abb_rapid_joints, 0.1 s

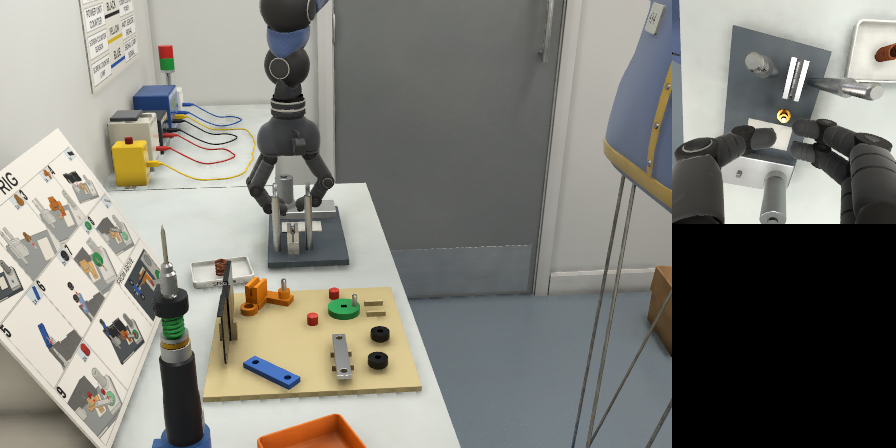R joints 105 37 -121 112 -67 2 149, 705 -202 65, 1 -2 -100, 97 24 1, 16, tips 0 -21 159, 15 18 160, -15 18 160. Torso joints 687. Camera 622 989 520, 0 -93 -38, -100 0 -1
MoveAbsJ [105.4,36.7,-120.7,111.7,-66.8,2.4,148.7], vmax, fine, tool0;
g_MoveTo 16.4;
Set_thumb [0.0,-20.6,159.0];
Set_index [15.2,18.4,159.9];
Set_middle [-15.2,18.3,160.3];
Set_torso [687.0];

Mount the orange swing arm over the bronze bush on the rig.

g_MoveTo 38.3;
Set_thumb [0.0,-37.6,173.0];
Set_index [15.2,36.4,173.9];
Set_middle [-15.2,36.3,173.3];
